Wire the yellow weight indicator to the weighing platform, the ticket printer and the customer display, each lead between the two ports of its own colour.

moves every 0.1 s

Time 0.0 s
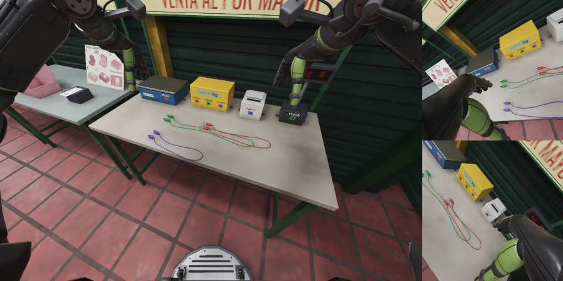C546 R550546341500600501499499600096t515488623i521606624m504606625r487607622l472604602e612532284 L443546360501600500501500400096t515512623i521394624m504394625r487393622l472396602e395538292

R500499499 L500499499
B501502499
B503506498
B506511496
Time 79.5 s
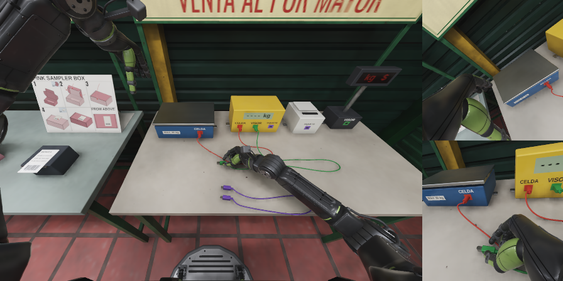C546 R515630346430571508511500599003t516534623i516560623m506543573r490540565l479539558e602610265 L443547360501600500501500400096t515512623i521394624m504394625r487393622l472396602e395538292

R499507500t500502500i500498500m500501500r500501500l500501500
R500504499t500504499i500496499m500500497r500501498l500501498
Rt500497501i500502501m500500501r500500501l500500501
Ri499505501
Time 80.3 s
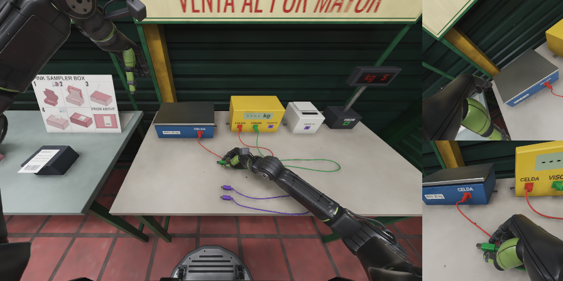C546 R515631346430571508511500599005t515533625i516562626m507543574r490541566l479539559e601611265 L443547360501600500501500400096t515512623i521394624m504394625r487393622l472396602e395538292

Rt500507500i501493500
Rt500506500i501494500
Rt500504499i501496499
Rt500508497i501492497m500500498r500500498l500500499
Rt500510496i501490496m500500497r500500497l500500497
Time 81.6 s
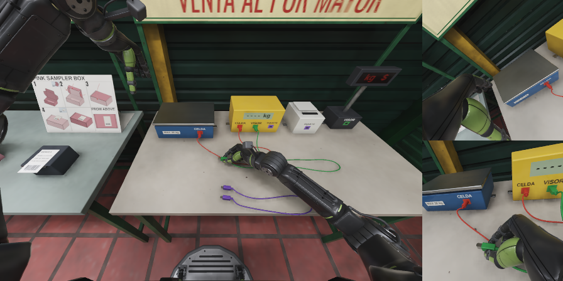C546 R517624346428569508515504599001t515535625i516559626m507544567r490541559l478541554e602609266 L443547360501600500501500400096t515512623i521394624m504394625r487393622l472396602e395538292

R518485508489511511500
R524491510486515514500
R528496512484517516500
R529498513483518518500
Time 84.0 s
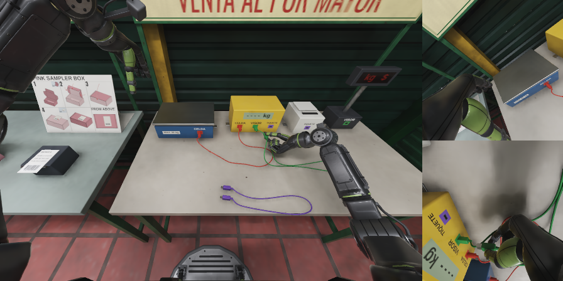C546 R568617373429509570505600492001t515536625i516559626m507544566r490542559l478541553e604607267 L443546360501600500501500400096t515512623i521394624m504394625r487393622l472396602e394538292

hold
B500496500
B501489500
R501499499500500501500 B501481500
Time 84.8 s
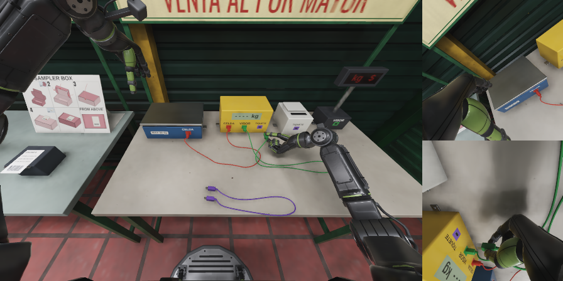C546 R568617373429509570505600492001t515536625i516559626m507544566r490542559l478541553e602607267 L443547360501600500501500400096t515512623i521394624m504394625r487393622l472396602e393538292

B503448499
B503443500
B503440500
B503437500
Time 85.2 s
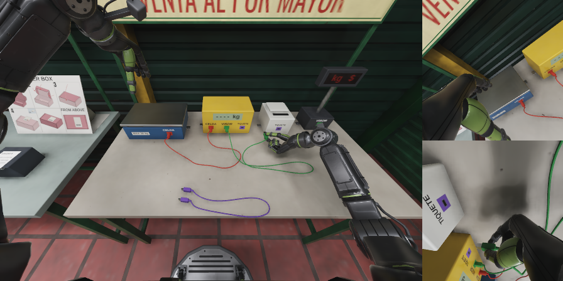C546 R568617373429509570505600492001t515536625i516559626m507544566r490542559l478541553e601607267 L443547360501600500501500400096t515512623i521394624m504394625r487393622l472396602e391538292

B504434500
B504433500
B504433499
B503434499
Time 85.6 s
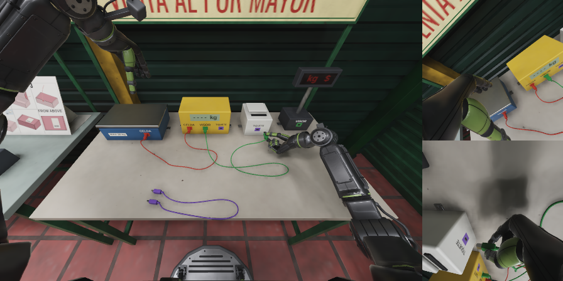C546 R568617373429509570505600492001t515536625i516559626m507544566r490542559l478541553e604607267 L443546360501600500501500400096t515512623i521394624m504394625r487393622l472396602e394538292

B503435500
B503438500
B503441500
B503446500
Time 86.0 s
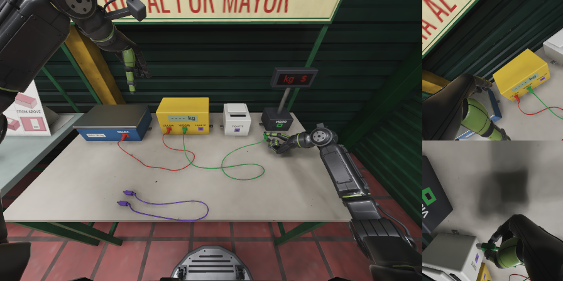C546 R568617373429508570504600492001t515536625i516559626m507544566r490542559l478541553e601607267 L443546360501600500501500400096t515512623i521394624m504394625r487393622l472396602e391538292

B503450500
B503456499
B502462500
B501469500
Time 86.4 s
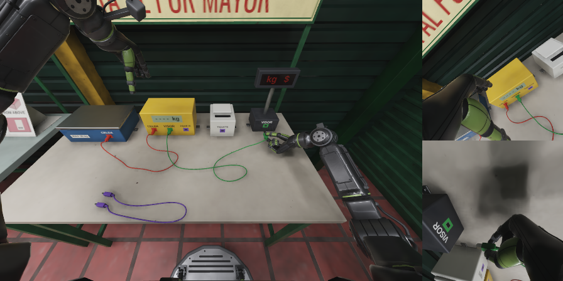C546 R567617373429508570504600492001t515536625i516559626m507544566r490542559l478541553e603607267 L443546360500600500501500400096t515512623i521394624m504394625r487393622l472396602e393538292

B501476500
B501484500
B501492500
hold
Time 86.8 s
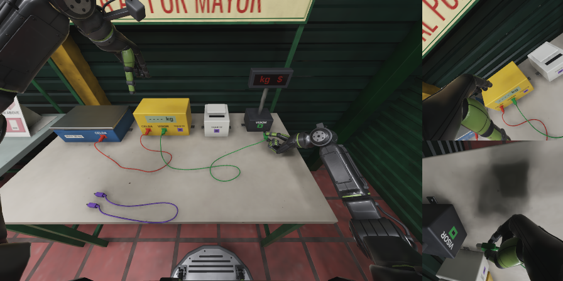C546 R567617373429508570504600492001t515536625i516559626m507544566r490542559l478541553e603607267 L443546360500600500501500400096t515512623i521394624m504394625r487393622l472396602e393538292

hold
hold
hold
hold
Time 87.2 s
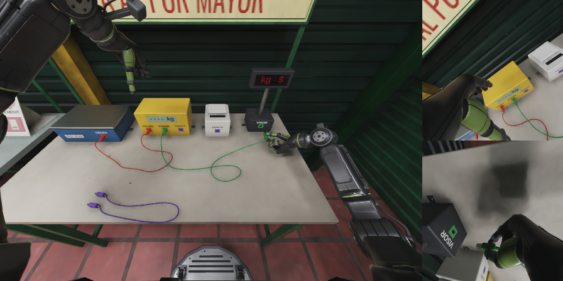C546 R568617373429509570505600492001t515536625i516559626m507544566r490542559l478541553e604607267 L443546360501600500501500400096t515512623i521394624m504394625r487393622l472396602e395538292

hold
hold
hold
R500501504500501501500
R501504511501503502500
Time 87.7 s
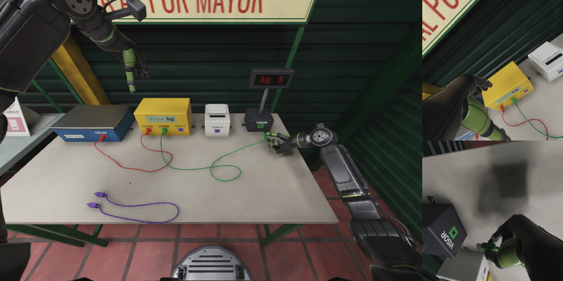C546 R568617374429508570504600492001t515536625i516559626m507544566r490542559l478541553e604607268 L443546360501600500501500400096t515512623i521394624m504394625r487393622l472396602e395538292

R501507520502506504500
R502510526502508505500
R501511527502507505500t501508498i501492497
R501508525502506504500t501509497i501490497
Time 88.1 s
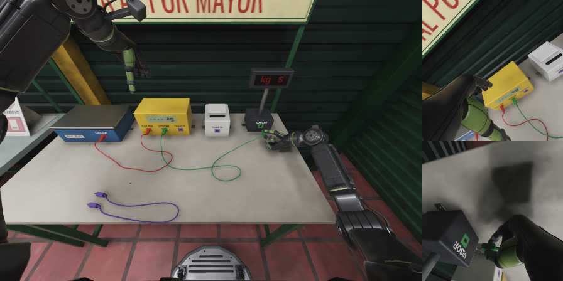C546 R569621384435502576497600495001t515536625i516559626m507544566r490542559l478541553e598608273 L443546360501600500501500400096t515512623i521394624m504394625r487393622l472396602e395538292

R501504518501505503500t501511497i501489497m500500499r500501499l500501499
R501501510t501512496i501488496m500500498r500501498
R501499504t501510497i501489496m500500497l500501498
Rt501507498i501492498m500500499l500500499
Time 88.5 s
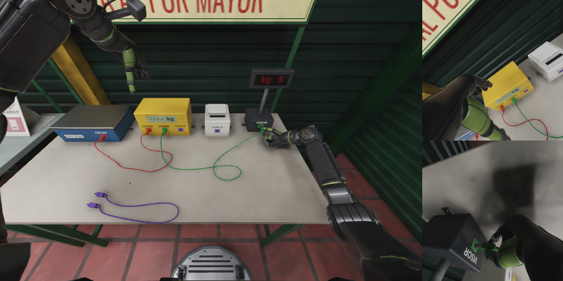C546 R570623390439499579494600496001t515536625i516559626m507544565r490543557l478541552e595608277 L443546360501600500501500400096t515512623i521394624m504394625r487393622l472396602e395538292

Ri501493498m499500501r500500501l501499500
Rr500499501l501499501
Rm500500502l501499502
R500499500498496500500
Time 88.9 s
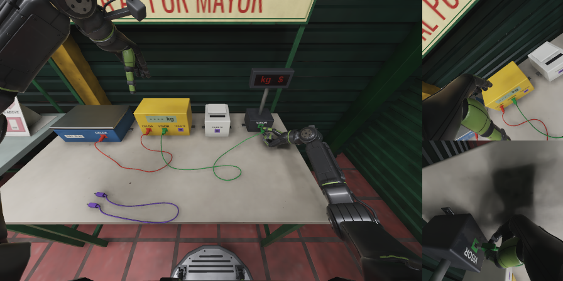C546 R570623390439499579494600496001t515536625i516559626m506544565r490542558l479541552e595608277 L443546360501600500501500400096t515512623i521394624m504394625r487393622l472396602e394538292

R501499502497491500500
R501499503497489501500
R501499502497490501500
R500498500498494500500
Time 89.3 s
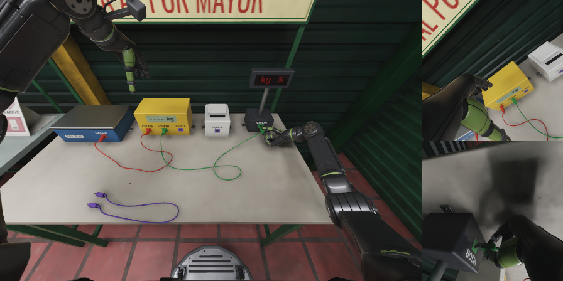C546 R570623391430502571494599491001t515536625i516559626m507544566r490542558l479540553e594602283 L443546360501600500501500400096t515512623i521394624m504394625r487393622l472396602e394538292

hold
hold
hold
R500499500
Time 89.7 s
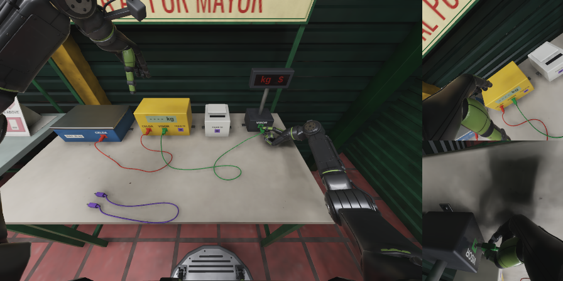C546 R570623391427503568495599490001t515536625i516559626m507544566r490542558l479540553e594602284 L443546360501600500501500400096t515512623i521394624m504394625r487393622l472396602e394538292

R500499502501500499500
R500498504
R500498504
R499498502
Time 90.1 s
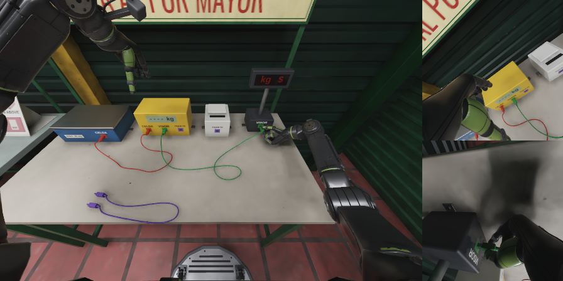C546 R570623392427503568495599490001t515536625i515560626m507544566r490542558l479540553e593601286 L443546360501600500501500400096t515512623i521394624m504394625r487393622l472396602e394538292

hold
R500498500t501508498i502491497r500500501
Rt500507498i501492497
Rt500508498i501491497
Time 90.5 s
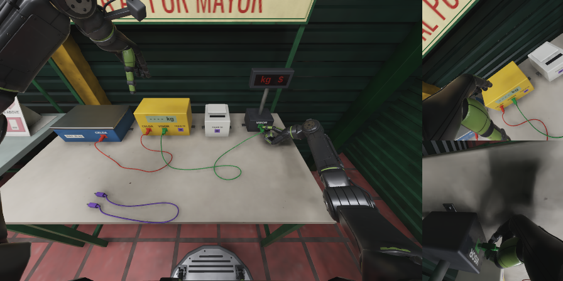C546 R570623393427503568495599490001t514536625i516559626m507544566r490542559l479540554e593601286 L443546360501600500501500400096t515512623i521394624m504394625r487393622l472396602e394538292

Rt501509497i501490497m500500499r500500499l500501499
R499498500t502511497i502489497
R499498503501501501500t502513496i502486496m500500498r500501498
R499498504t502515495i503483494l500501499
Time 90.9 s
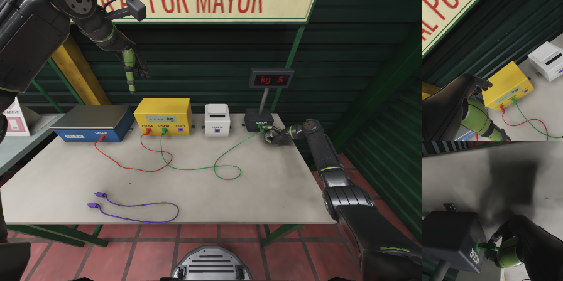C546 R570623393427503569495599491000t514537624i515560626m507544565r490542558l478541553e592600286 L443546360501600500501500400096t515512623i521394624m504394625r487393622l472396602e394538292

R499497505501501501500t503517494i504481493m500500498r500501498
R499496505t504519493i504479492l500500499
R498496504t503521492i503477490
R498495504i502476490
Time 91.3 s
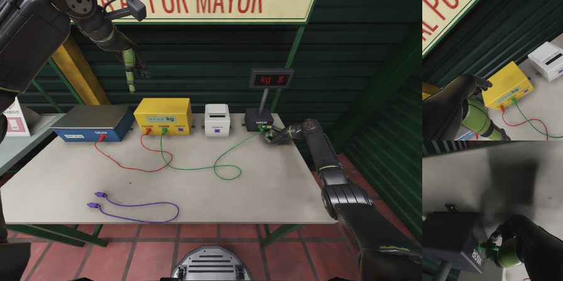C546 R569623394428502569494599491000t514538624i521559627m507544563r490543556l478542551e592600288 L443546360501600500501500400096t515512623i521394624m504394625r487393622l472396602e394538292

Rt504520492
Ri494476489m500501499
Rt507519492
hold
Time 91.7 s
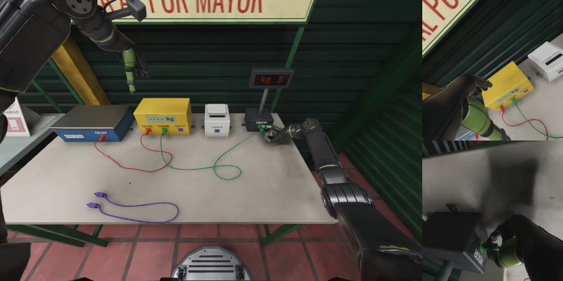C546 R569623395428502569494599491000t511539624i519560626m507545562r490543556l478541551e591599288 L443546360501600500501500400096t515512623i521394624m504394625r487393622l472396602e394538292

Rt510520493i501476490
hold
R498496502t511529487i505468484m500500501
R497495504t512536481i508464479
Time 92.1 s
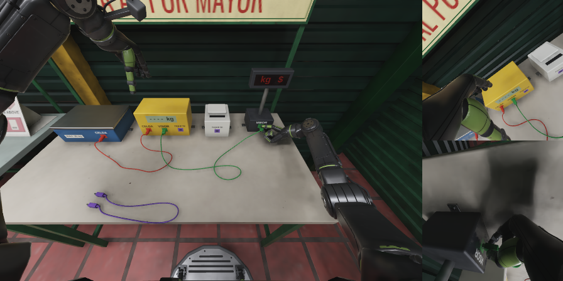C546 R570623395428502569494599491000t511538624i515559626m507545562r490543556l478541551e591599288 L443546360501600500501500400096t515512623i521394624m504394625r487393622l472396602e394538292

R496494506t513536481i508463479
R496494508
R496495509
hold
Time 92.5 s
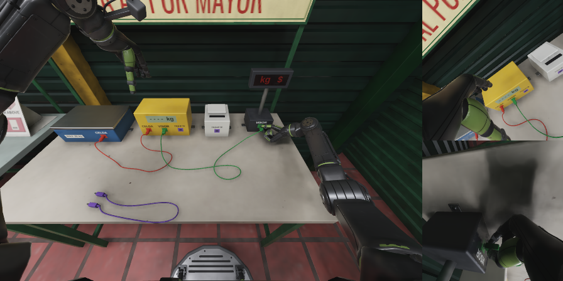C545 R570623397428503569494599490000t510539623i516560626m507545563r490543556l478541551e590598290 L443546360501600500501500400096t515512623i521394624m504394625r487393622l472396602e394538293

R497495505t510534482m500500499
R497497500
R498499496
R498500495
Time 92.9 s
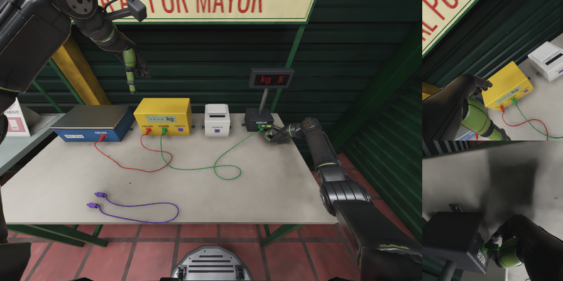C546 R570623396428502569494599491000t510539623i516560626m507545562r490543556l478541551e591599289 L443547360501600500501500400096t515512623i521394624m504394625r487393622l472396602e394538292

R498500495
hold
R498500496
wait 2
R499499497500499500500t504521492i503478491
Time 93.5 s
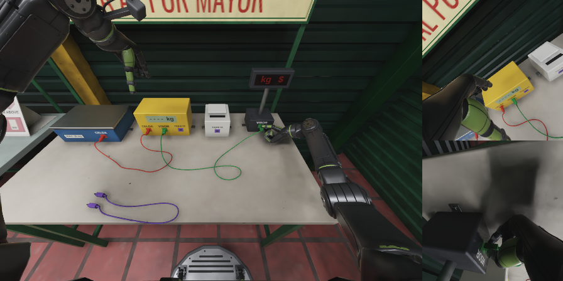C546 R570623395428501570494599492000t511539624i516559626m507545562r490543556l478541551e591599287 L443546359501600500501500400096t515512623i521394624m504394625r487393622l472396602e394538291

R499499498t500502499i500498499
Rt500498500i500502500
Rt501496500i501504500
Rt502490500i500508499m500500502r500499502l500500501
